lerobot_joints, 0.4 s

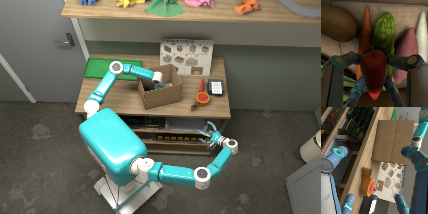R joints 81 77 -84 70 -8 80 128, 520 -319 166, -1 93 -37, 69 28 67, 110, tips 0 -62 123, 62 0 123, 0 62 123, -62 0 124. L joints 101 46 -94 83 -83 71 75, 574 172 59, 20 1 -98, 93 32 19, 43, tips 0 31 122, 30 0 122, 0 -26 123, -28 0 123. Torso joints 362. Base. Camera -206 -681 1642, 36 40 -84, 74 -67 0
{"right_j1.pos": 80.9, "right_j2.pos": 77.2, "right_j3.pos": -83.7, "right_j4.pos": 69.5, "right_j5.pos": -7.8, "right_j6.pos": 80.0, "right_j7.pos": 128.4, "right_grip.pos": 88, "right_thumb_x.pos": 0.0, "right_thumb_y.pos": -61.8, "right_thumb_z.pos": 123.3, "right_index_x.pos": 61.6, "right_index_y.pos": 0.0, "right_index_z.pos": 122.9, "right_middle_x.pos": 0.0, "right_middle_y.pos": 62.1, "right_middle_z.pos": 123.0, "right_ring_x.pos": -61.9, "right_ring_y.pos": 0.0, "right_ring_z.pos": 123.5, "left_j1.pos": 101.5, "left_j2.pos": 46.2, "left_j3.pos": -93.7, "left_j4.pos": 82.7, "left_j5.pos": -83.0, "left_j6.pos": 71.3, "left_j7.pos": 75.3, "left_grip.pos": 34, "left_thumb_x.pos": 0.0, "left_thumb_y.pos": 30.6, "left_thumb_z.pos": 122.4, "left_index_x.pos": 29.8, "left_index_y.pos": 0.0, "left_index_z.pos": 122.3, "left_middle_x.pos": 0.0, "left_middle_y.pos": -26.0, "left_middle_z.pos": 122.6, "left_ring_x.pos": -27.8, "left_ring_y.pos": 0.0, "left_ring_z.pos": 122.5, "t1.pos": 361.9, "forward.pos": 0.0, "left.pos": 0.0, "turn_left.pos": 0.0}

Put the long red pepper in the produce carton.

{"right_j1.pos": 80.9, "right_j2.pos": 77.2, "right_j3.pos": -83.7, "right_j4.pos": 69.5, "right_j5.pos": -7.8, "right_j6.pos": 80.0, "right_j7.pos": 128.4, "right_grip.pos": 88, "right_thumb_x.pos": 0.0, "right_thumb_y.pos": -62.1, "right_thumb_z.pos": 123.1, "right_index_x.pos": 61.6, "right_index_y.pos": 0.0, "right_index_z.pos": 122.9, "right_middle_x.pos": 0.0, "right_middle_y.pos": 62.0, "right_middle_z.pos": 123.0, "right_ring_x.pos": -61.8, "right_ring_y.pos": 0.0, "right_ring_z.pos": 123.6, "left_j1.pos": 102.2, "left_j2.pos": 46.6, "left_j3.pos": -93.3, "left_j4.pos": 82.7, "left_j5.pos": -82.4, "left_j6.pos": 72.2, "left_j7.pos": 74.9, "left_grip.pos": 47, "left_thumb_x.pos": 0.0, "left_thumb_y.pos": 39.6, "left_thumb_z.pos": 122.6, "left_index_x.pos": 38.3, "left_index_y.pos": 0.0, "left_index_z.pos": 122.6, "left_middle_x.pos": 0.0, "left_middle_y.pos": -38.6, "left_middle_z.pos": 122.9, "left_ring_x.pos": -37.6, "left_ring_y.pos": 0.0, "left_ring_z.pos": 122.9, "t1.pos": 362.0, "forward.pos": 0.0, "left.pos": 0.0, "turn_left.pos": 0.0}
